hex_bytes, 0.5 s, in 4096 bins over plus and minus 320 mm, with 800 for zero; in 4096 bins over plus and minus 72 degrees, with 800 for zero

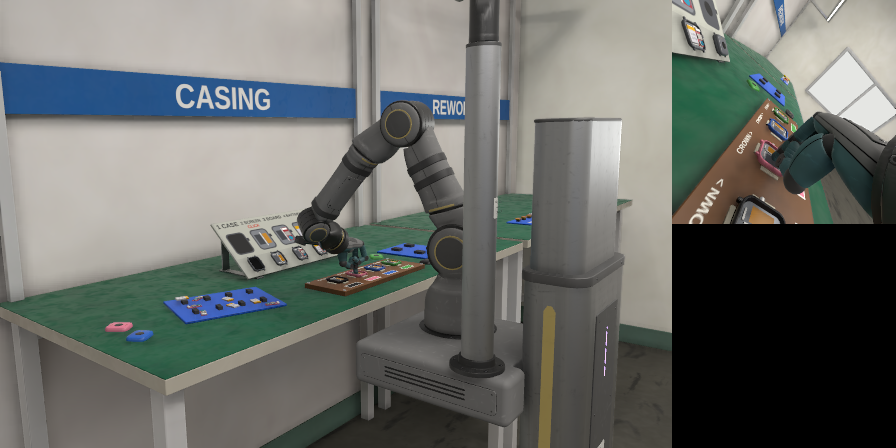R 45 337 1406, 19 93 31, 68 -35 64, 0, tips 18 36 68, 15 38 104, 5 37 63. Base. Camera 364, 0 15 99, 100 2 0

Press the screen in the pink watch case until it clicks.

8158217A57F5809804FFF8008008007F8815809800800800800800800
